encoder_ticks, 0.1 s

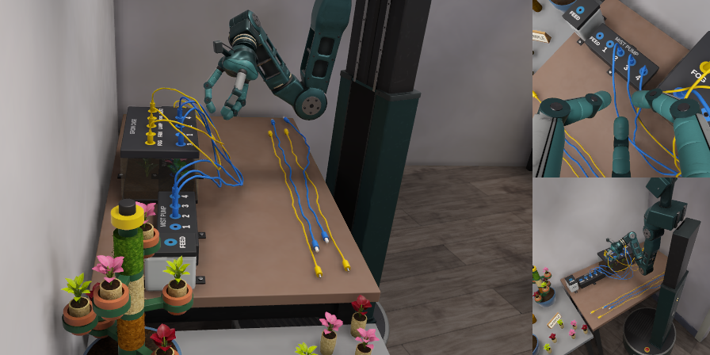R joints 20 -1 144 71 -104 115, 400 64 1043, 49 31 -81, -6 -92 -39, 28, tips 0 -22 152, 19 11 152, -19 11 152. Torso joints 722. Base. Camera 954 1228 1529, -46 -77 -45, -88 47 8
2272,2040,3689,2859,868,3351,28,0,-22,152,19,11,152,-19,11,152,722,0,0,2048

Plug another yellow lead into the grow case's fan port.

2203,2012,3668,2874,873,3271,28,0,-22,152,19,11,153,-20,11,152,722,0,0,2048
